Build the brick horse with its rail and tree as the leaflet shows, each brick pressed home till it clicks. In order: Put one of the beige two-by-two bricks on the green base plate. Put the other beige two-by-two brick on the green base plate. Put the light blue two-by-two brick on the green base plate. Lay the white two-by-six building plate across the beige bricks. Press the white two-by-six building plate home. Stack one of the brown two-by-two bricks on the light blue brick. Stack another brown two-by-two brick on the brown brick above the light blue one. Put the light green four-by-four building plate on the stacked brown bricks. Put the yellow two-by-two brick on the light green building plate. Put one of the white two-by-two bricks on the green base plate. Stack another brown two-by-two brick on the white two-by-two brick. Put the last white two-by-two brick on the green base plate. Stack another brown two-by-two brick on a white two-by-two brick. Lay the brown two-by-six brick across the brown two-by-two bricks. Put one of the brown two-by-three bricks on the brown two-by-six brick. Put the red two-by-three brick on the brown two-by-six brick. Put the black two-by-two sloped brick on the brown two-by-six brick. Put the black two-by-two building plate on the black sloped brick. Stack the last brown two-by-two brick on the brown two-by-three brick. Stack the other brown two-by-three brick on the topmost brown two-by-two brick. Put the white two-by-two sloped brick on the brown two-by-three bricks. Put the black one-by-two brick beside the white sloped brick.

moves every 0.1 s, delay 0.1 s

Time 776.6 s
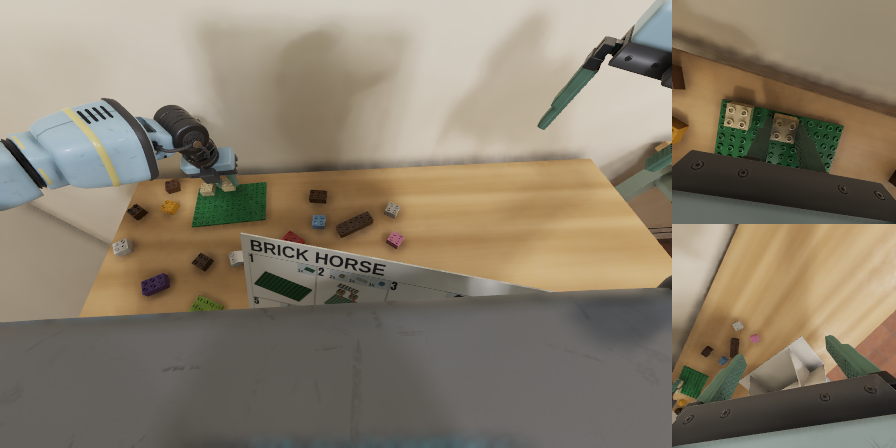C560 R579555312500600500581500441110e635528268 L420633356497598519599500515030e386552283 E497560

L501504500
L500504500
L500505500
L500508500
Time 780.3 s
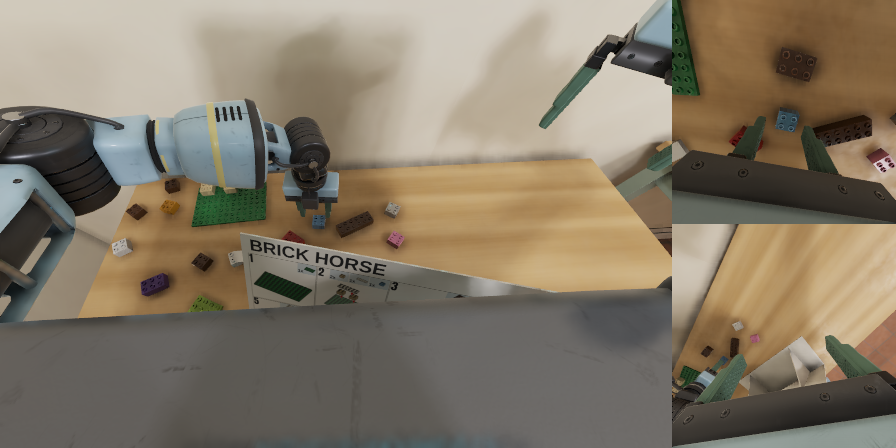C560 R579554312500600500581500441110e634528268 L483629331500600500600500498050e417552298 E497560

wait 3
L502510499
L504520498
L504521497
L502516499
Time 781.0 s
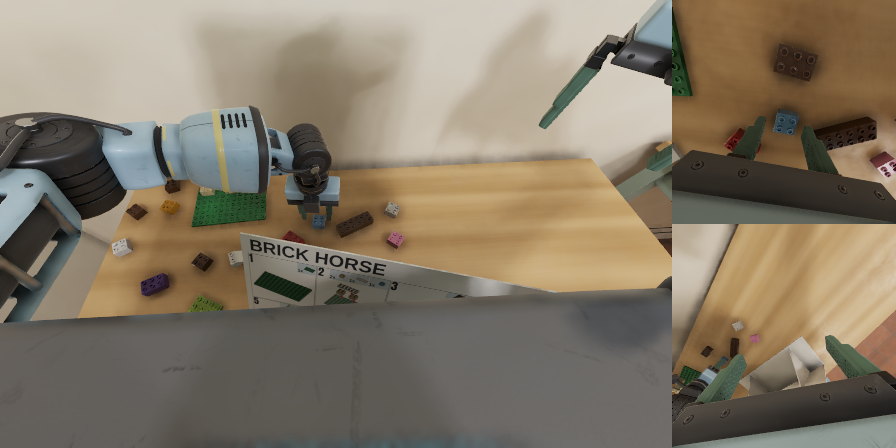C560 R579554312500600500581500441110e635528268 L484633330500600500600500498050e418554298 E497560

L500509500
L500503500
hold
hold
L500500500500500500460
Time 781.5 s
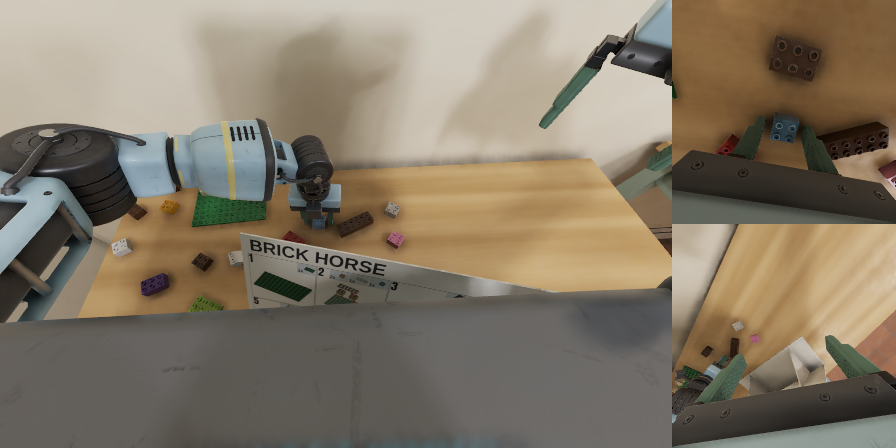C560 R579554312500600500581500441110e635528268 L485637330500600500600500498050e420557298 E497560

L500500500500500500460
L500500500500500500460
L500500500500500500469
hold
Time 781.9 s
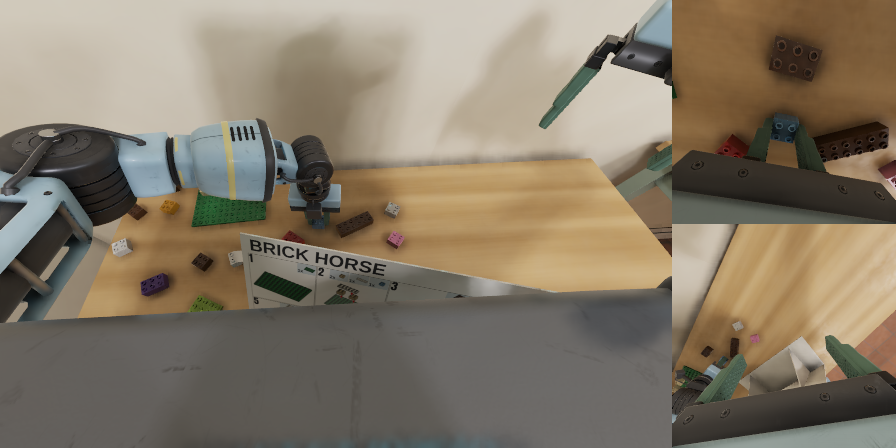C560 R579554312500600500581500441110e635528268 L485637330500600500600500498031e420557298 E497560

hold
L498493501
L494480501
L482474504500499500500
L466479509499497500500
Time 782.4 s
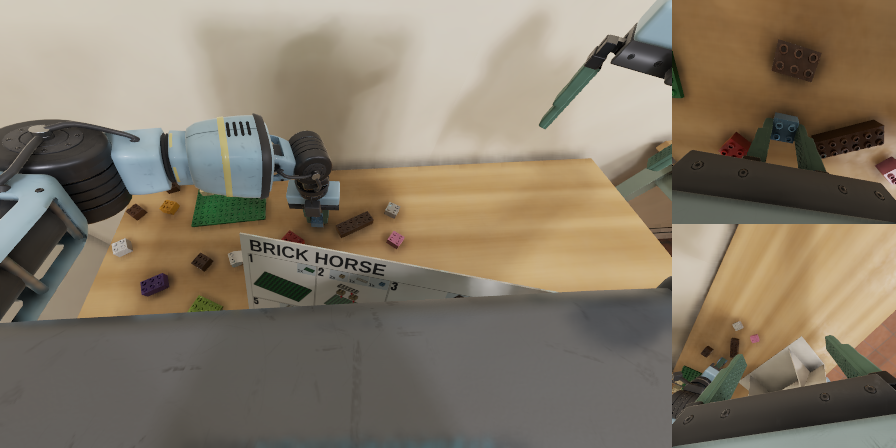C560 R579554312500600500581500441110e634528268 L484634330500600501600500498030e418554298 E497560

L454487512499495499500
L450493513500493499500
L450498513500493500500
L450500513500494501500e472495487
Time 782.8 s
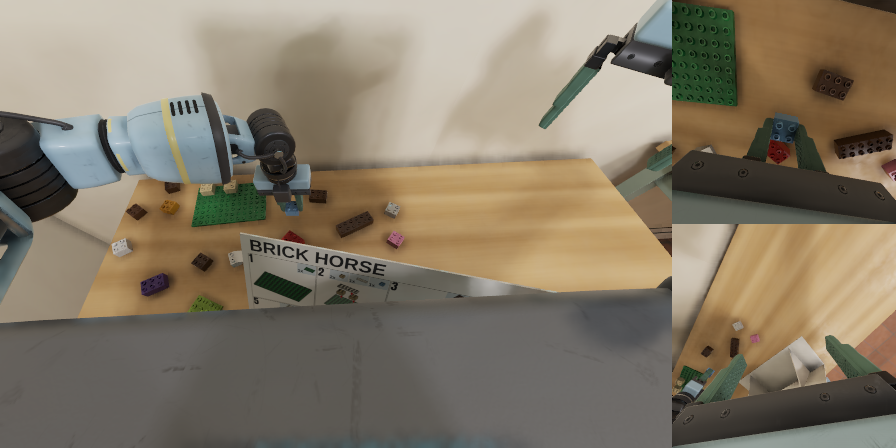C560 R579554312500600500581500441110e635528268 L466627334501600500600499505030e404550294 E497560

L453505512500494501500e476497488
L461511510500495500500
L474515506500497500500
L489512503
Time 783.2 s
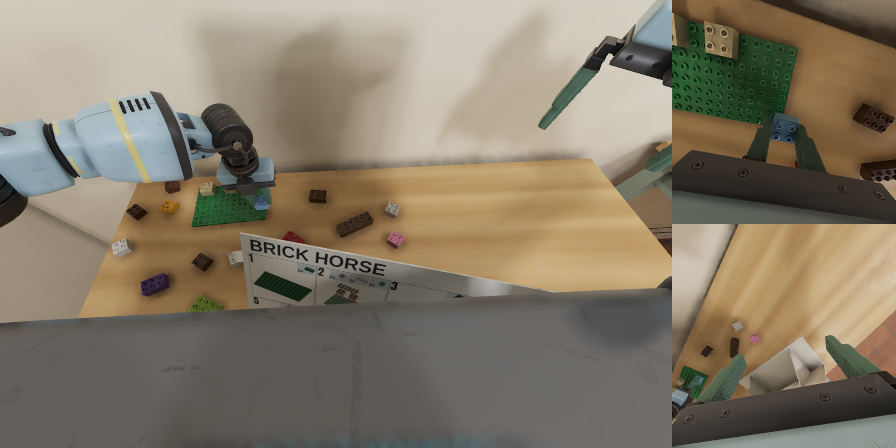C560 R579554312500600500581500441110e635528268 L446629339500600500599500514030e393550288 E497560

L498508501
hold
hold
hold
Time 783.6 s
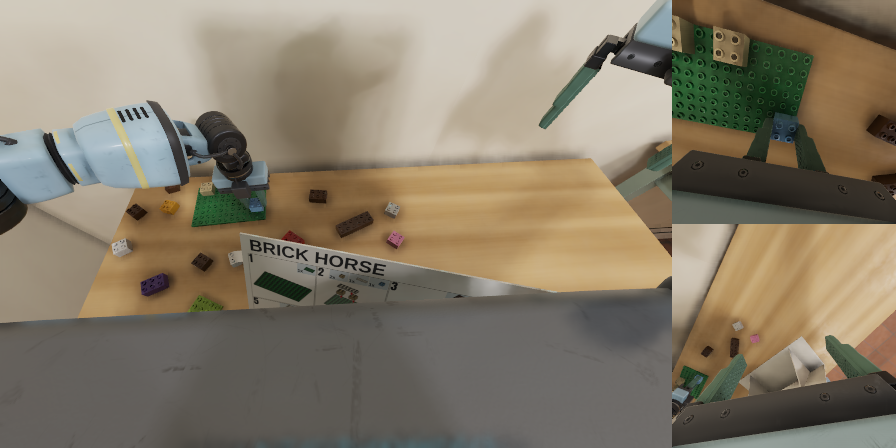C560 R579554312500600500581500441110e635528268 L443633339500600500599500515030e392552288 E497560

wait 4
L501502500
L501504500
L501505500499500501500
L500504501
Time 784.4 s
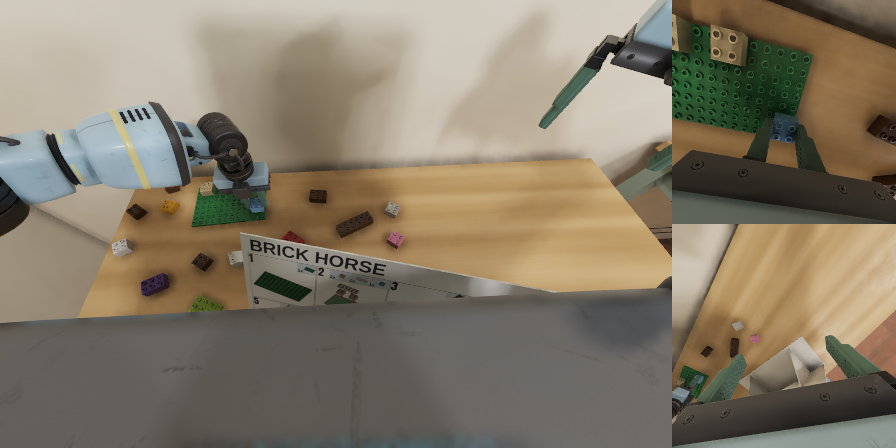C560 R579554312500600500581500441110e635528268 L444634339500600500599500514030e393552288 E497560

L500503501
L500504500
L500508500
L500511499
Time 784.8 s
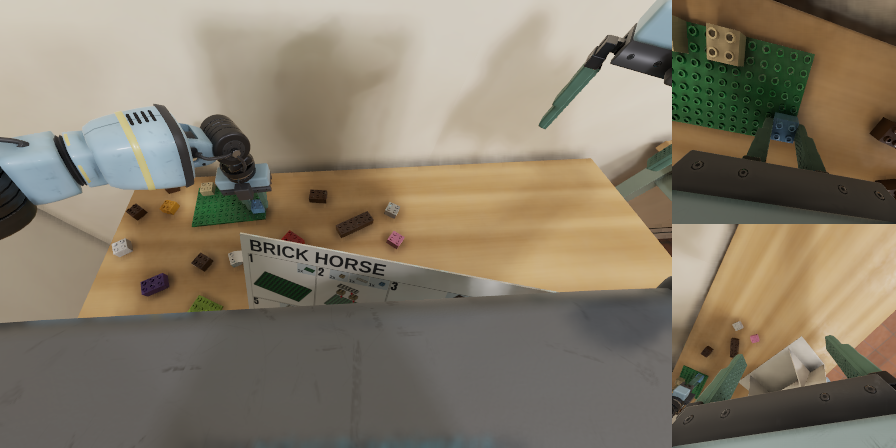C560 R579554312500600500581500441110e635528268 L444635340499600499599501515030e394553288 E497560

L500511499500500500500
hold
L500506499
L500503499
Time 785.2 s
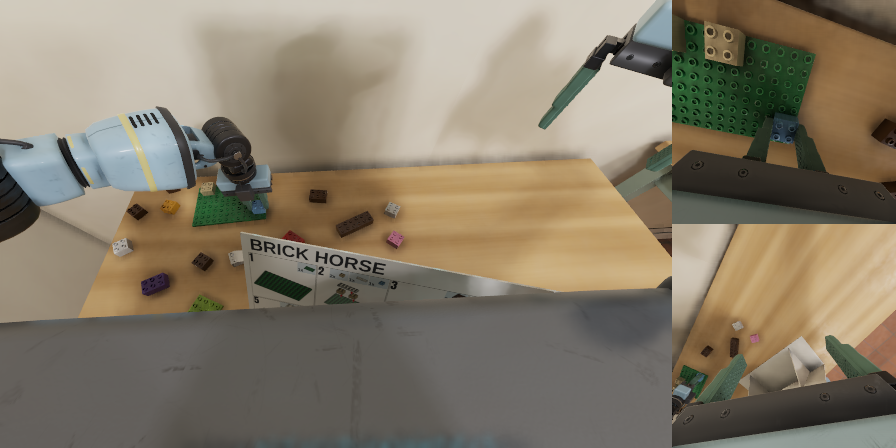C560 R579554312500600500581500441110e634528268 L444636340499600500599501515030e394554289 E497560

L500502499
hold
hold
L500502500500500500540
L500502500500500500540
